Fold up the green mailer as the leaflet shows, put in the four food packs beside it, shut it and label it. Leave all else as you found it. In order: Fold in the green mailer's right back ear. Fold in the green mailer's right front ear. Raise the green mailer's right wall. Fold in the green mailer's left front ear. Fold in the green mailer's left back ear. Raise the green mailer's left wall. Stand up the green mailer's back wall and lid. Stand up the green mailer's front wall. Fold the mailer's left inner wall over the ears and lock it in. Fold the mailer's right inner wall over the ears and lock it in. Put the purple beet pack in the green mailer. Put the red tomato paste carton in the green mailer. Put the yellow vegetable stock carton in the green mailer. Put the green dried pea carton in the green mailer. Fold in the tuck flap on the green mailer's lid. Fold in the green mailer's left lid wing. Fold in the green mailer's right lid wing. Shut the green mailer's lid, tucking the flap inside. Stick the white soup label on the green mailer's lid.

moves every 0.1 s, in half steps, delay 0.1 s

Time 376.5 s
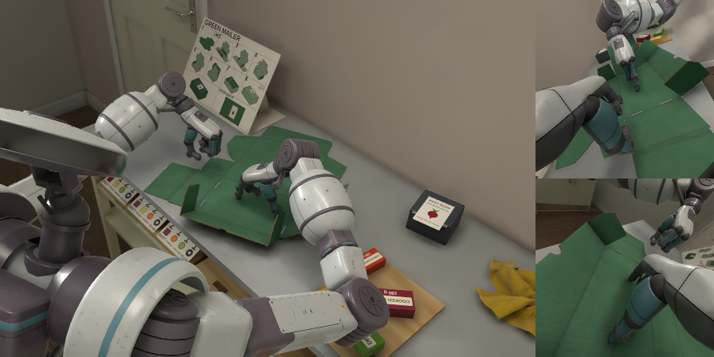C539 R500762540500600501417499556084t520486652i520627653m509554591e553734424 L459753580502599483406508533002t524471633i530448580m507450580e367730521

L521554576502500517500
L514562547503500510500
L507560521
L501544508
hold
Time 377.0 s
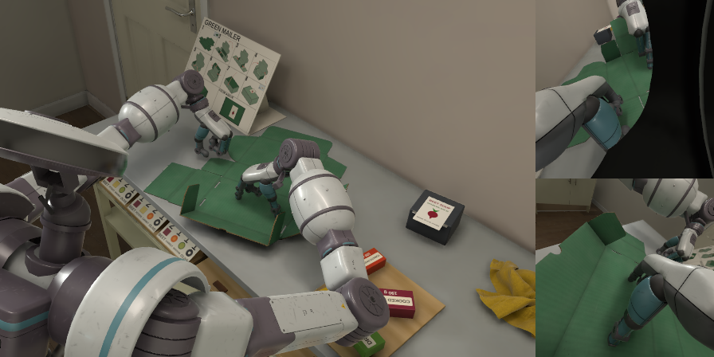C539 R500762540500600501417499556084t520486652i520627653m509554591e553733424 L462765595491598483406497533002t524471633i530448580m507450580e384719526

hold
hold
hold
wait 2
L505510507
hold
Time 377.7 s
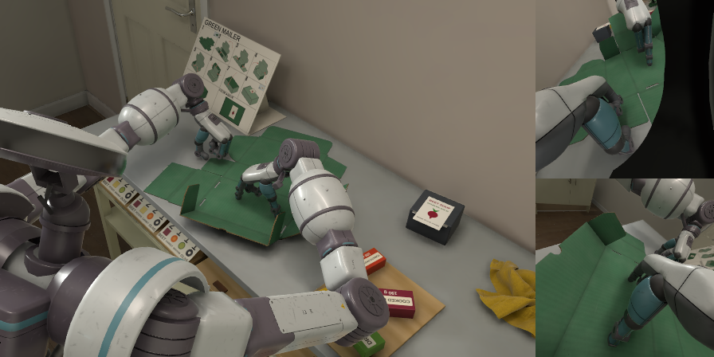C539 R500762540500600501417499556084t520486652i520627653m509554591e553734424 L462766595491598485406497533002t524471633i530448580m507450580e384720525

hold
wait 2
L502510507
L502514507499502502500
L502516507
L503516505
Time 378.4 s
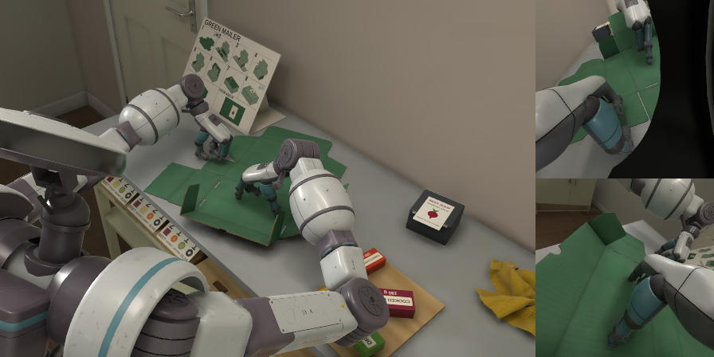C539 R500762540500600501417499556084t520486652i520627653m509554591e553734424 L462767596491598484406497534002t524471633i530448580m507450580e385719525

L503518505
L503518505
L503508505
hold
hold
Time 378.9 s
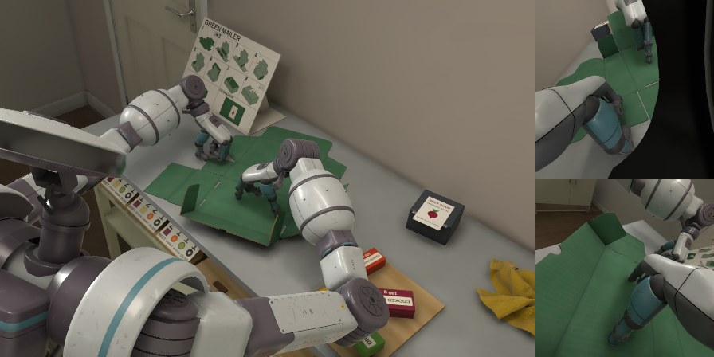C539 R500762540500600501417499556084t520486652i520627653m509554591e553734424 L462768596490598485406496534002t524471633i530448580m507450580e386719525

hold
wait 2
L506508505500500500500
L512510502
L516510500500498500500
L520510498
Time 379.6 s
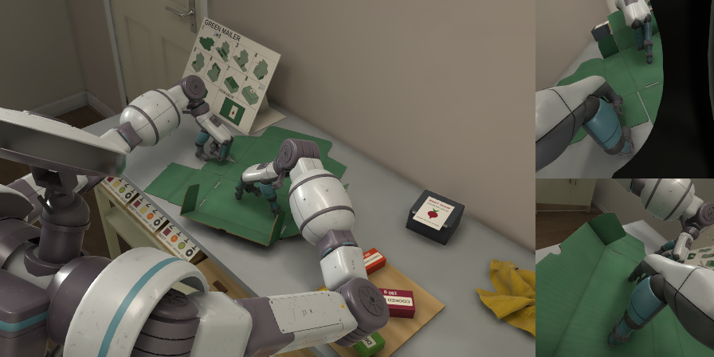C539 R500762540500600501417499556084t520486652i520627653m509554591e553734424 L462768595491598485406496534003t524472634i530448580m507450580e385720525

L520512498
L520512498
hold
hold
hold
L517502498
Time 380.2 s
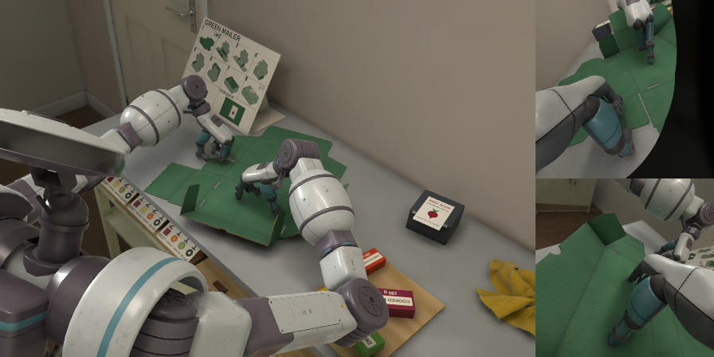C539 R500762540500600501417499556084t520485651i520626653m509554591e553734424 L463768595491598485406496533006t524475635i530448580m507450580e385720525

L520490498
L522478497
L525470494
L530466491
L537466489
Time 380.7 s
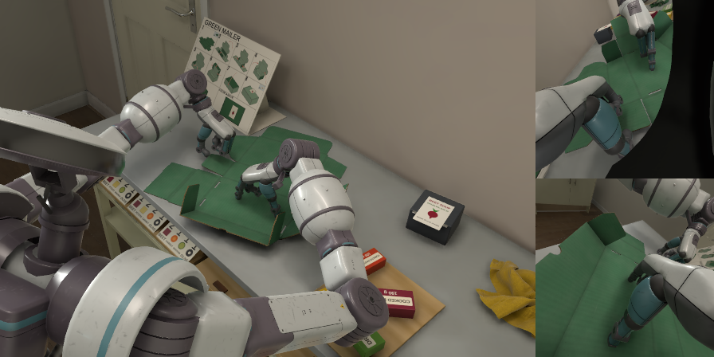C539 R500762540500600501417499556084t520485651i520626653m509554591e553734424 L464761595491598485406496533008t523477637i530448580m507450580e385719526

L545470485
L545480485
L520506498497502498500
L483536515498502493500
R506554502497500500500 L466558524496500476500
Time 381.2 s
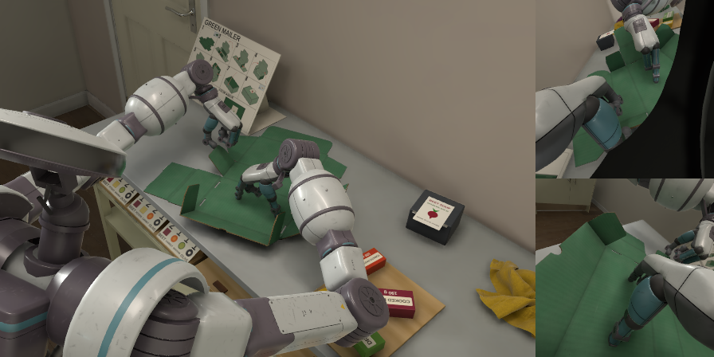C539 R500762540500600501417500556083t519487652i520627653m509554591e552734424 L469753593491599486406496534004t524473633i530448580m507450580e388716526

L468564521496498461500
L493556509495498458500
L521538496496498466500
L544502487498500480500
L562474477
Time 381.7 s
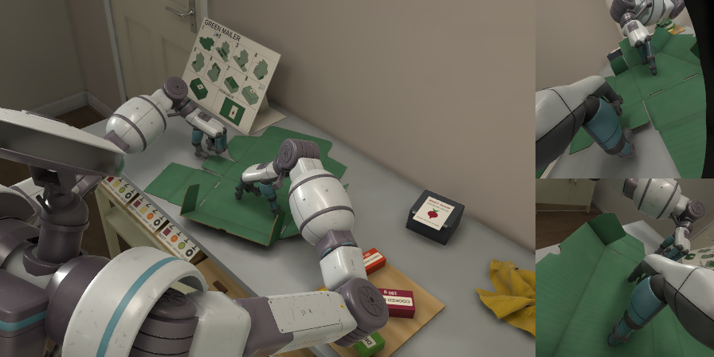C539 R500762541500600501417499556084t520485651i520625654m509554591e553734423 L464763595520597484408524532007t524476635i530448580m507450580e378728522

L578458470e524492502
L594464462e534494499
R504556501 L605494456497502500500e545506492
R506558502 L602526459498500506500
L582524471503498512500
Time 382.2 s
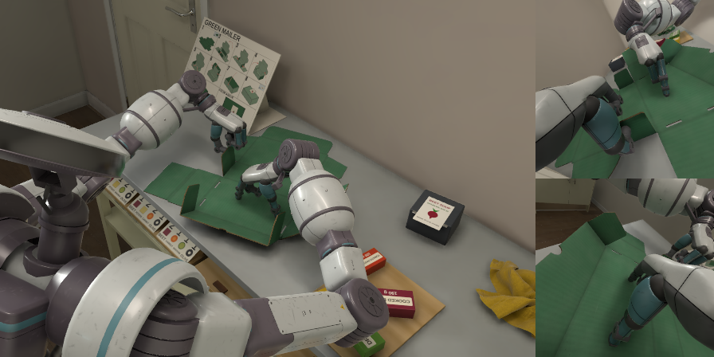C539 R500762540500600501417500556083t520487652i520628653m509554591e552734423 L483753586519597484409523533003t524472633i530448580m507450580e384727522

L574534472506500518500
R506556499 L560550479508500519500
R506554499 L547558486506500518500
L531560494506500515500
R504554501 L522552497506500512500
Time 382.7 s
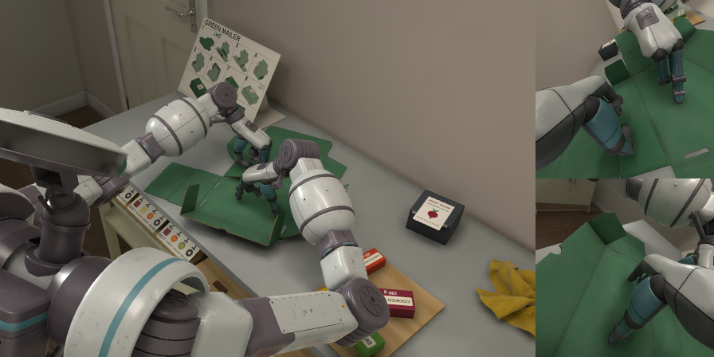C539 R500762540500600501417500556083t520487652i520627653m509554591e553733424 L497763580503599489406506534002t524471633i530448580m507450580e397726520

L512534502
hold
hold
R503556502
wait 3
L508522503
L501502506497500495500
L493480509494500488500
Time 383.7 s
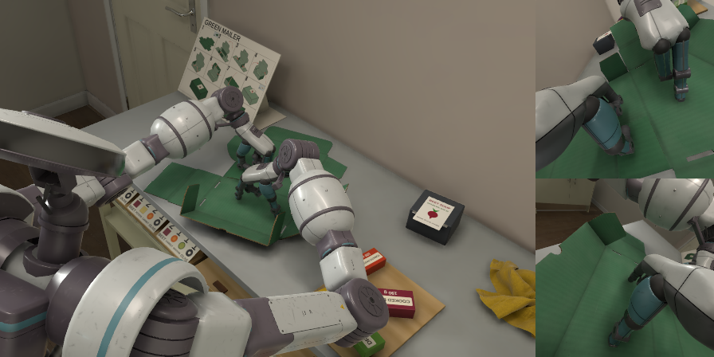C539 R500762540500600501417499556084t519486651i520626653m509554591e553734424 L498765580498600492406501534002t524471632i530448580m507450580e400725520

L477462520494498482500
L464454525492500481500
L459466526491500483500
L462478526491500485500
L467492525493500489500
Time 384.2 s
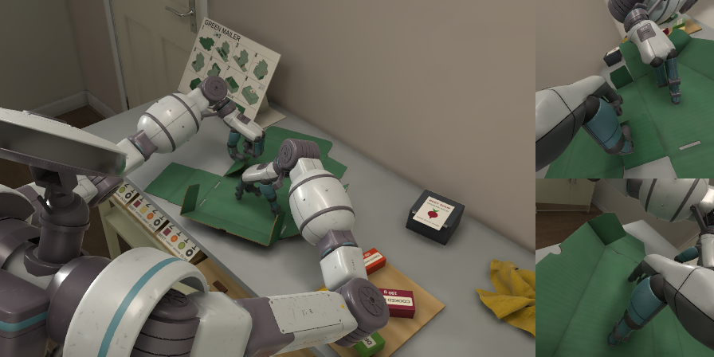C539 R500762540500600501417499556084t520486652i520627653m509554591e553734424 L491755582512598487407516533002t524471633i530448580m507450580e392727521

L471496523495500491500e475500506
R504556501 L474504520496500492500e475500506
L473508522497500495500e478502503
L474512520
L472514516
